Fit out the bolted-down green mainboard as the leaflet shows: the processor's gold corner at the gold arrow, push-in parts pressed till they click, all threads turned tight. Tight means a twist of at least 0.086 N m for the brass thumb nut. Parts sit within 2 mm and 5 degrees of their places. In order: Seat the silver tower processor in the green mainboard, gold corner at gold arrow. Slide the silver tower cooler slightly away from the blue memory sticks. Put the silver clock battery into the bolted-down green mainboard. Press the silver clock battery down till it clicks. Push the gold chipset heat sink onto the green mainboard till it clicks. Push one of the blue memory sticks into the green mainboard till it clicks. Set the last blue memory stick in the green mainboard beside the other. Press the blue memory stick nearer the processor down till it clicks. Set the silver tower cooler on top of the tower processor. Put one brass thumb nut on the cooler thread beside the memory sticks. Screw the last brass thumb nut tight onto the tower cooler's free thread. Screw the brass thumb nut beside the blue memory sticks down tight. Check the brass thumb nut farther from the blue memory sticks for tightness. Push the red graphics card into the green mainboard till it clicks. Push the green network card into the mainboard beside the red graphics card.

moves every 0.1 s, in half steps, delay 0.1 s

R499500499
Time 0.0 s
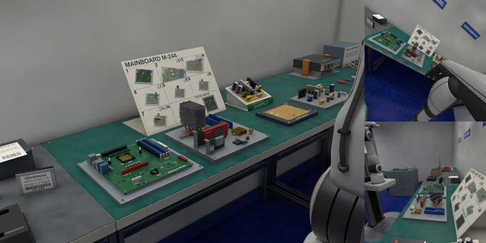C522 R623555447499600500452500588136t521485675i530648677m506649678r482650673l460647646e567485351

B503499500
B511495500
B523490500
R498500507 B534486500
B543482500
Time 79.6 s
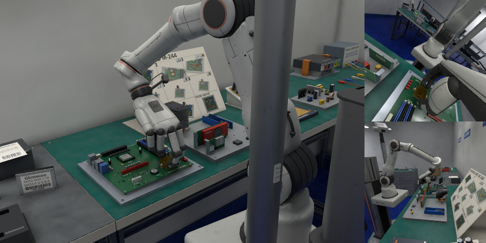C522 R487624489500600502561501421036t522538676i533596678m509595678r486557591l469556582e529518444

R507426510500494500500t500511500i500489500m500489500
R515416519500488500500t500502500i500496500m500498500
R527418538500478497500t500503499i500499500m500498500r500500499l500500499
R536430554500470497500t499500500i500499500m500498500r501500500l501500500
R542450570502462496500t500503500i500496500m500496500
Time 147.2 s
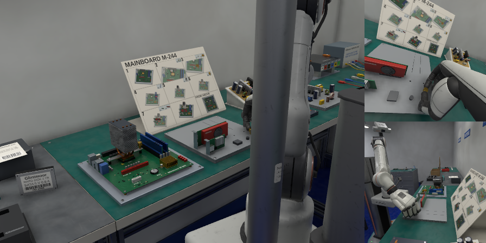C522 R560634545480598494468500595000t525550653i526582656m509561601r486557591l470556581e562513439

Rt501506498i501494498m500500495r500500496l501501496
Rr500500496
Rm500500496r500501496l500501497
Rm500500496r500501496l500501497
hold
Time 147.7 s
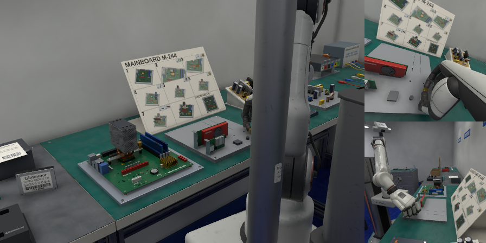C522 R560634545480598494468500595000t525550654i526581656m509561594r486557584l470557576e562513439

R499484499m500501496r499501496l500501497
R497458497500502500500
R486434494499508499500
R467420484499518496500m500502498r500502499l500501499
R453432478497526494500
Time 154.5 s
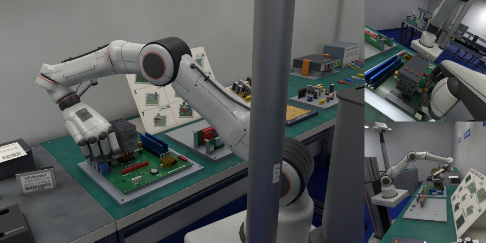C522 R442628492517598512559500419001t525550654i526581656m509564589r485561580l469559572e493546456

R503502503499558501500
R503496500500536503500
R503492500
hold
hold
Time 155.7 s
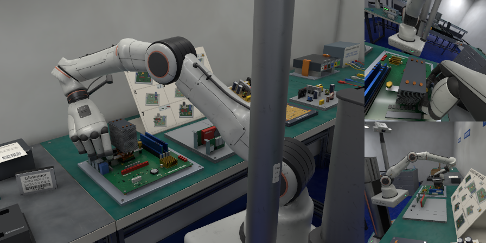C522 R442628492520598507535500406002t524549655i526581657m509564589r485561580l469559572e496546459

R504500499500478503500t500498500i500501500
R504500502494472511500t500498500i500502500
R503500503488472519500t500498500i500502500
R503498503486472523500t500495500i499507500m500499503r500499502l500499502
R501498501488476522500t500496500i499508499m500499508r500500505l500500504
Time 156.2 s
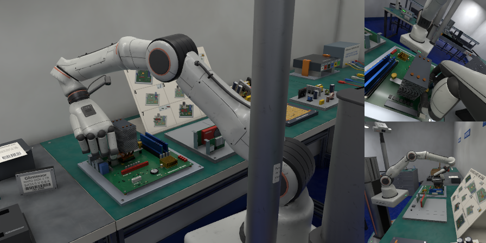C522 R441628493506600503557499418008t524546655i526586657m509564590r485561580l468559573e498543458

R497498508492486512500m500497510r500498505l501499505
R491500514i499501500m500499510r501495506l502497508
R488500508m500500508r501497506
R489498500r500498505l500499503
R490498501i500495499l500500503
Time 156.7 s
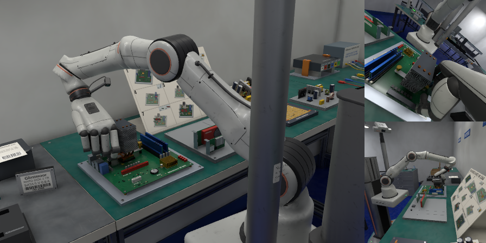C522 R438628494500600500562500421014t524543655i524594658m509562604r486556590l470556582e497545459

R490498504i501494499m500500501r500500503
R491498508i501493498
R491498511i501492497r500501502
R489498518i501491497
R488498525i502490496r500501501
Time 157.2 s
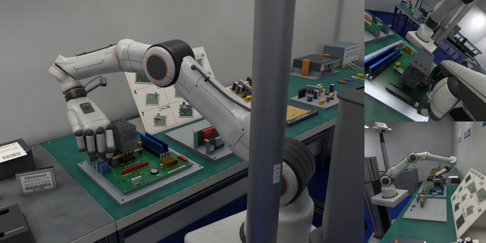C522 R434628495500600500561500421014t524543655i524594658m509562605r486557593l469556584e494549460

R489498529i502490496
R489498526i501492496
R489488515i501494497
R494478500
R514478474i500499500
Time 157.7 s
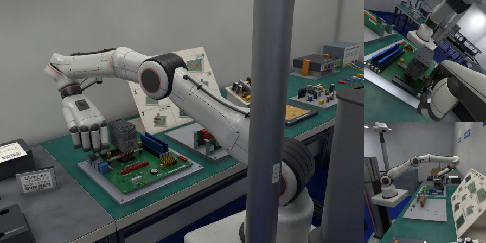C522 R431626499500600500561500421009t524543655i526584654m509562605r486557594l469556584e490556463

R533488453i499504502
R544502457i499505502
R544514471i499504502
R533516492
R519510509
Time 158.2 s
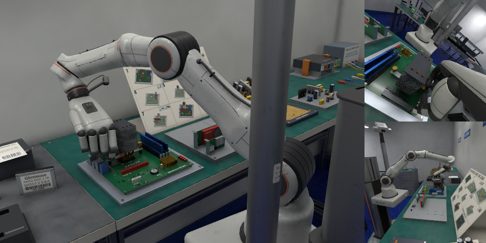C522 R440627491500600501562501421011t524543655i525589657m509562605r486557594l469556584e498542457

R505504517i500501500
R494500517
R491500508
R490498501
R487498501i500496499
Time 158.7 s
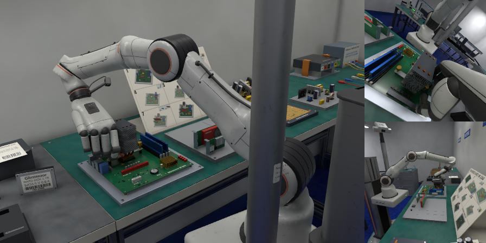C522 R439628494500600500561500421014t524543655i524594657m509562605r486557594l469556584e497544459

R487498504i500494498
R491498508i501493498
R494498511i501492498
R491498519i501491497
R488498525i501490497
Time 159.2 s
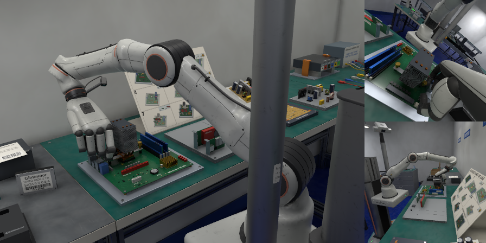C522 R434628495500600500561500421014t524543655i524595658m509562605r486557594l469556584e494549460

R489500529i502490496
R489498526i501492496
R489488515i501494497
R493478501
R514478474i500499500
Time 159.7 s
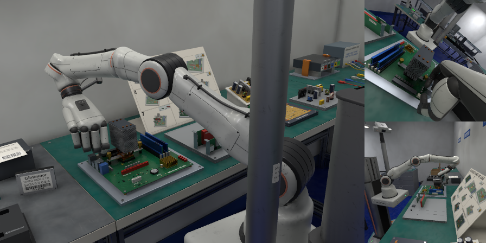C522 R431626499500600500561500421009t524543655i526585654m509562605r486557594l469556584e490556463

R533488453i499504502
R544502457i499505502
R542514472
R533516492i500502501
R521510508
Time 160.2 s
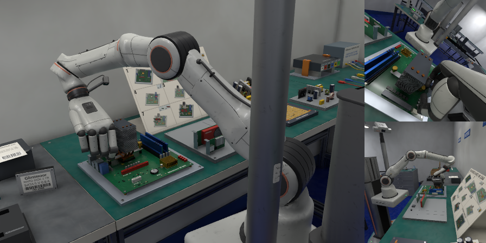C522 R440627492500600501562501421011t524543655i525589656m509562605r486557594l469556584e498542457

R506504519
R494500517
R488500508
R489498502i500498499
R489500502i500496498
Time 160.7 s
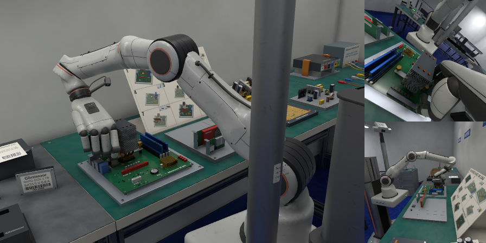C522 R439628494500600500561500421014t524543655i524594658m509562605r486557594l469556584e497544459

R489498502i500494498
R490498507i501492498
R491498511i501491497
R491498519
R489498526i501489496
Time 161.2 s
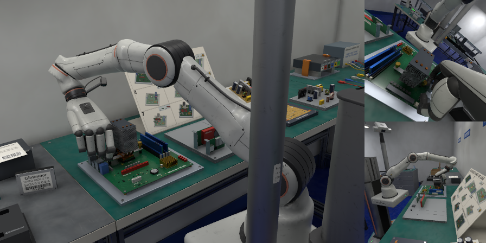C522 R434628495500600500561500421014t524543655i524594658m509562605r486557594l469556584e494549460

R489498529
R489498526i501492497
R489488515
R494480500
R514480474i500499500
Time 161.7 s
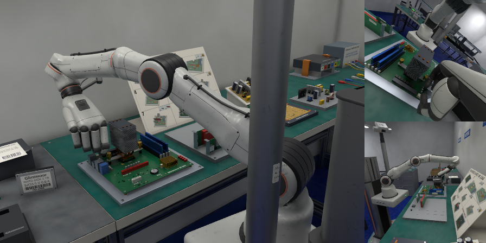C522 R431626500500600500561500421009t524543655i526585655m509562605r486557594l469556584e491556463

R530486456i499504501
R526490466i499505502
hold
Ri500502501
Ri500501500
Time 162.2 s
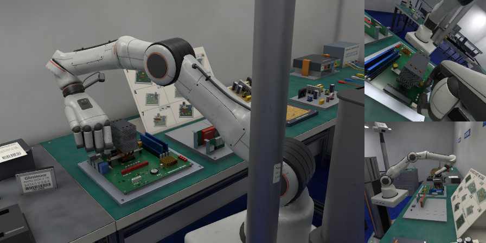C522 R435625494500600500562500421011t524543655i525589657m509562605r486557594l469556584e495547459

hold
R503498497
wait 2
R520508490
R536516483
R534516493
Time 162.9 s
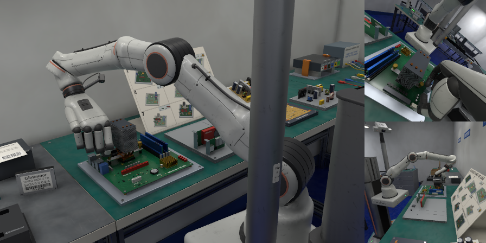C522 R437626492500600500562500421012t524543655i525590656m509562605r486557594l469556584e497543457

R521508508
R506504516
R494500517
R490500509
R489498502
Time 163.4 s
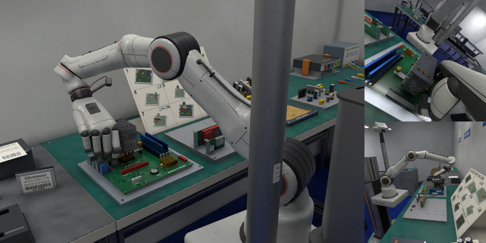C522 R439628494500600500561500421013t524543655i524593657m509562605r486557594l469556584e497544459

R487500501i500496499
R490500504i500495499
R491500508i501493499
R492498512i501492498
R489500518i501491497
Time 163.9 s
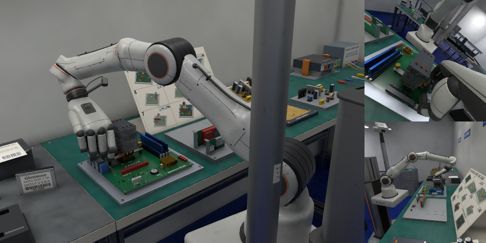C522 R436628494500600500561499421014t524543655i524595658m509562605r486557594l469556584e495548460

R488500525i501490497
R487500531i502490496
R489496526i501492497
R489488515
R494480500501496501500
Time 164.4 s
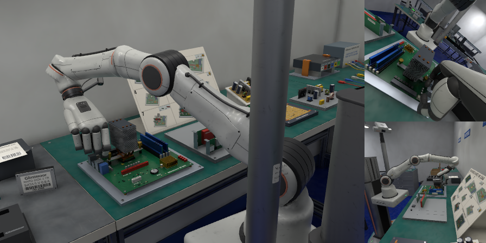C522 R431628499501600500561499421010t524543655i525587656m509562605r486557594l469556584e491556463

R514480474i500499499
R532486455i499504501
R543500458i499505502
R544514471i499504502
R533516492
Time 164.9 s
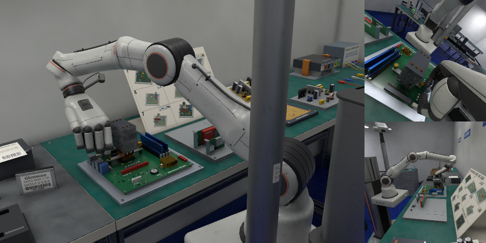C522 R437626492500600501562501422011t524543655i525588656m509562605r486557594l469556584e498542457

R521510508i500501500
R506504519
R495500518
R490500509
R487498501
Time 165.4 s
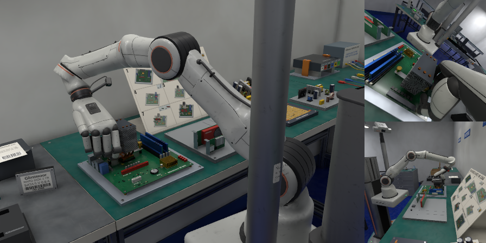C522 R439628494500600500562500422013t524543655i524593657m509562605r486557594l469556584e497544459

R487498501i500495499
R490500504
R491498508i501493498
R491498511i501492497
R489500518i501490496
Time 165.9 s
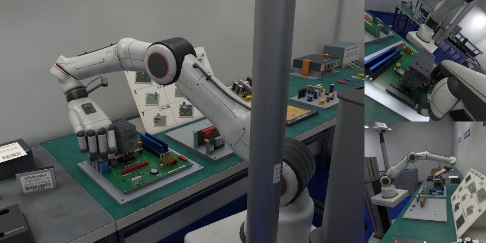C522 R436628494500600500562500421015t524543655i524596658m509562605r486557594l469556584e495547459

R488500525i502489496
R487498531i502489496
R489496526i501492497
R489488515i501494497
R494480500
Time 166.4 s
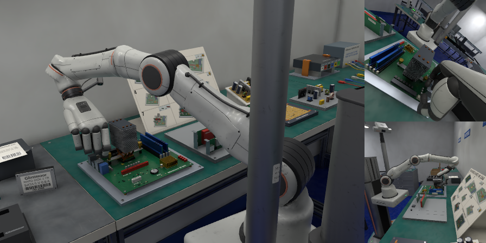C522 R431628499501600500561500421010t524543655i525587655m509562605r486557594l469556584e491556463

R514480474i500499500
R530486456i499504502
R526490466i499505502
Ri499505502
hold
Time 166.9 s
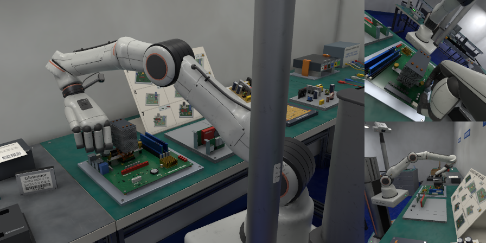C522 R435625493500600501562501422011t524543655i525588656m509562605r486557594l469556584e495546459

hold
hold
R520508490
R536518480
R533514492
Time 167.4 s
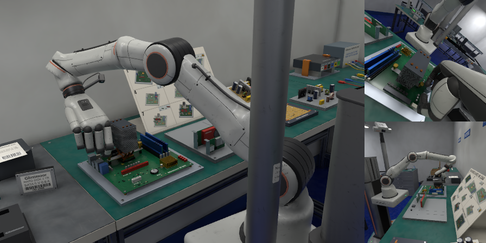C522 R437627492500600500562500422012t524543655i525590657m509562605r486557594l469556584e497543457

R521508508
R506506519
R495502518
R490498509
R487498501i500498499
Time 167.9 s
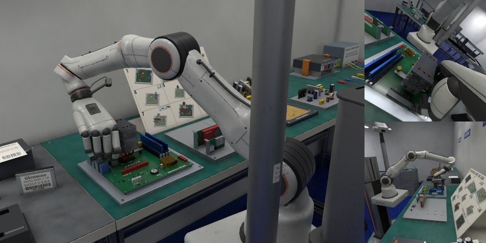C522 R439629494500600500562500422013t524543655i524593657m509562605r486557594l469556584e497544459

R487498501i501495498
R489498502500500500500i501494498
R491498508i501493498
R492498512i501492498
R491498519i501490497
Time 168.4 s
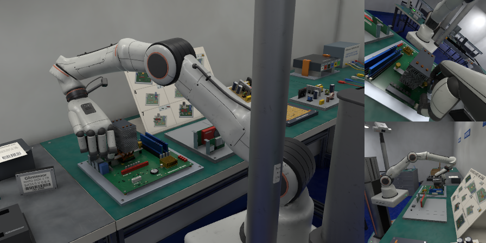C522 R436629494500600499562499421015t524543655i524595658m509562605r486557594l469556584e495548460

R488500525i502489496
R489500529i502489496
R489498526i501492497
R489488515i501494497
R494480500
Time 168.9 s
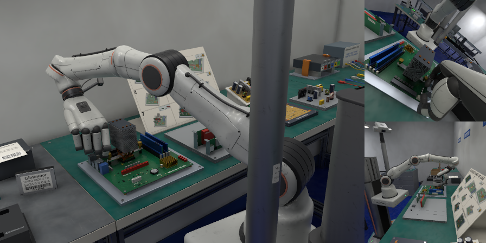C522 R431628499501600500561499421010t524543655i525587656m509562605r486557594l469556584e490557463

R514480474i500499499
R530484456i499504502
R524490467i499505503
R510496488i499505502
hold
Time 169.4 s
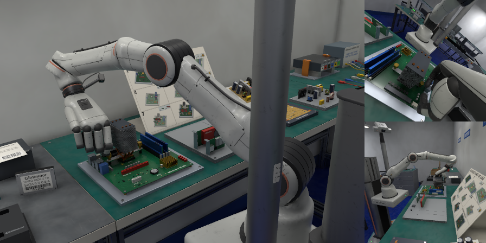C522 R435625493500600500562500421011t524543655i525588656m509562605r486557594l469556584e495547459

hold
hold
R504472499503500506500
R504444499505500509500
R507418499507494510500
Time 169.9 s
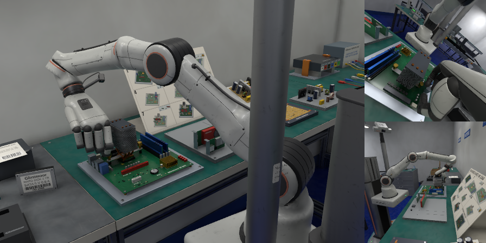C522 R435621493498600501562502422012t524543655i525590656m509562605r486557594l469556584e497543457

R508410500507488507500
R514410503508472506500
R520420507510456505500
R522444509508444500500
R524470511506440495500
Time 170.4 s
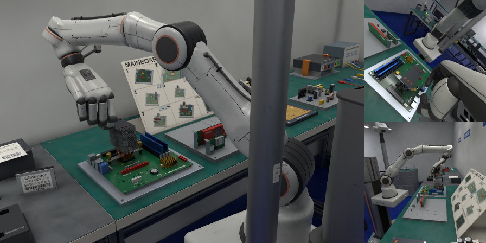C522 R437600495489599506576512437012t524543655i525590656m509562605r486557594l469556584e502535452

R522490512503438489500
R522498512501440486500
R524502511499442487500
R525502512499442487500
R522500512498440489500
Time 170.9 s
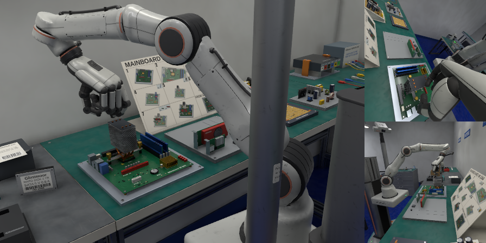C522 R443597498494600502600506493012t524543655i525590656m509562605r486557594l469556584e505530444

R521500514498440489500
R522500512499442493500
R524500511500440497500
R524498511503438500500
R524498511503440500500
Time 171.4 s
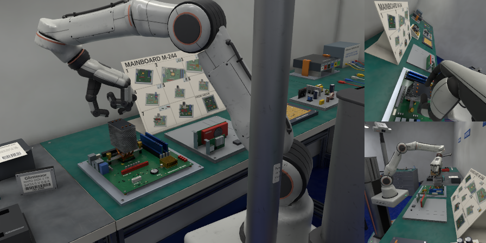C522 R449597502500600499588501548012t524543655i525590656m509562605r486557594l469556584e516521436

R524498511501440501500
R524500511501440501500
R524500511501442501500
R524500511501440501500
R524498511501440501500
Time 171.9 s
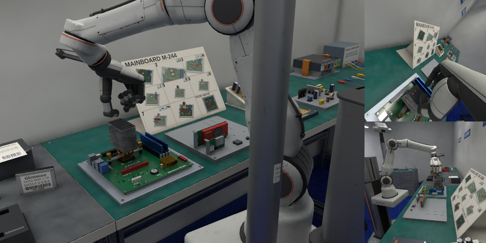C522 R454597505500600499548501588012t524543655i525590656m509562605r486557594l469556584e535513428

R524498511501440501500
R525498512501440501500
R525500512501440501500
R525500512501440501500
R524504511500440503500
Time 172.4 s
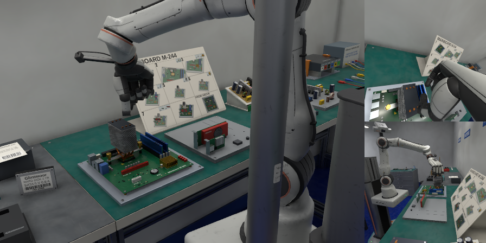C522 R460597509501600499492501600012t524543655i525590656m509562605r486557594l469556584e552510420

R522516509500444503500
R522528512500448503500
R519550512501454504500
R518574511501462504500
R512582508501476501500
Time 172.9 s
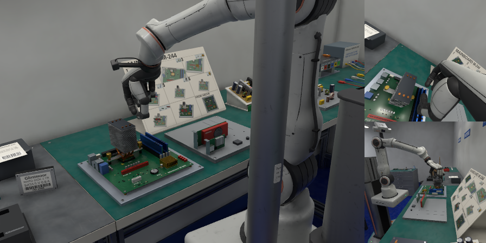C522 R465606512500600499445501584012t524543655i525590656m509562605r486557594l469556584e555510417

R507576505501488501500
R506562500
R504548499500498503500
R501528499
hold
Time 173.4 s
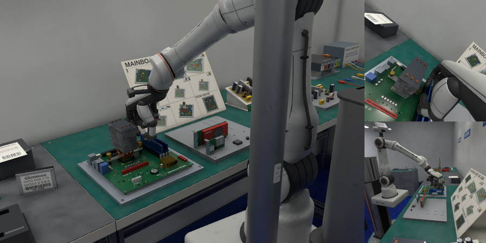C522 R466623513500600499438500578012t524543655i525590656m509562605r486557594l469556584e551510422

hold
hold
hold
R501512501
R500522500
R495522491
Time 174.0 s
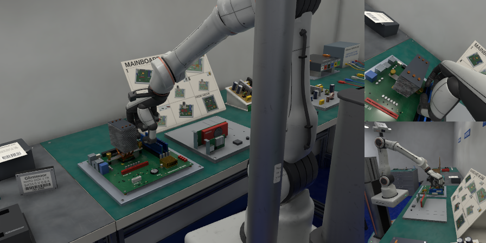C522 R466625513500600500438500578012t524543655i525590656m509562605r486557594l469556584e550510423

R491512484
R499506482
R512502484
R516498491
R514498498
